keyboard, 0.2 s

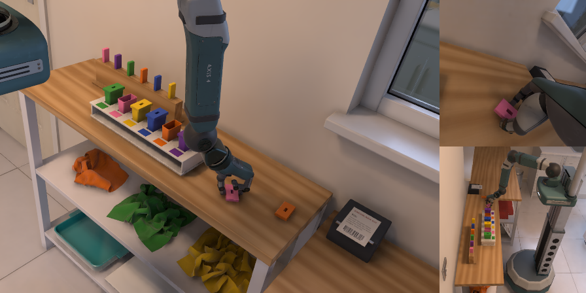R 139 720 819, -2 99 14, 99 0 13, 18, tips 15 24 125, 15 71 125, 6 43 74. Camera 737, 9 58 81, 99 -15 0

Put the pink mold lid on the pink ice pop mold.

> x15 thumb 0 2 0 index 0 -2 0 middle 0 0 -1
